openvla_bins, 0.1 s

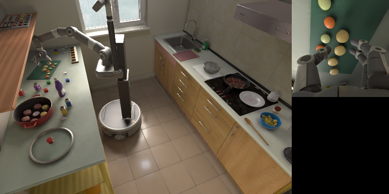R -1165 -380 1925, -12 77 63, -96 8 -28, 56, tips 0 -41 176, 30 39 178, 0 39 178, -30 125 157. Base. Camera 1122, 0 -73 -68

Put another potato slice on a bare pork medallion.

125 127 134 132 132 123 95 128 128 128 128 128 128 128 128 128 128 128 128 128 128 128
